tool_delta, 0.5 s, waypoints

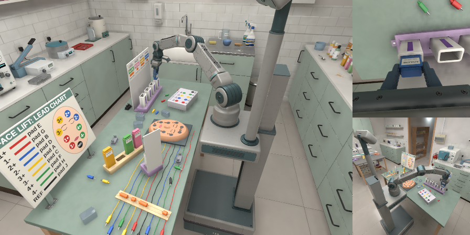R -167 677 1534, -17 99 4, -26 -1 -97, 45. Base. Camera 831, -1 58 81, 100 1 0

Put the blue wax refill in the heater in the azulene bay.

R502500506500500500515 B500500500
